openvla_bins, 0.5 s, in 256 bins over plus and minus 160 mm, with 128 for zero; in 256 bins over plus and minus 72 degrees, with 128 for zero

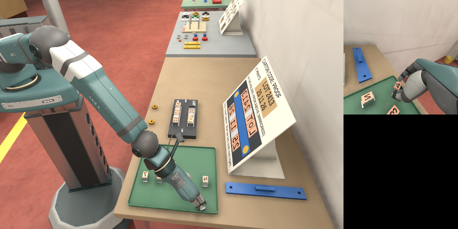R 82 246 663, 45 54 71, 44 55 -70, 19, tips 15 23 124, 15 70 126, 7 44 74. Base. Camera 671, -5 -77 -63

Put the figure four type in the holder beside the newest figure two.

132 145 134 128 128 128 49 128 128 128 128 128 128 128 128 128 128 128 128
